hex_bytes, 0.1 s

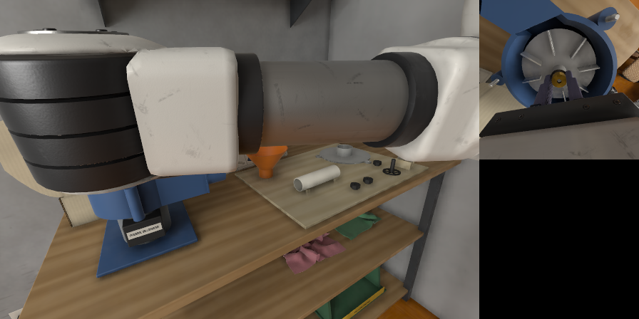R -266 185 460, 0 100 0, -34 0 -94, 26. Base. Camera 362, -3 36 93, 100 9 0

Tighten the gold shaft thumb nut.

8027F88027FE7F8A6CFF5800800800
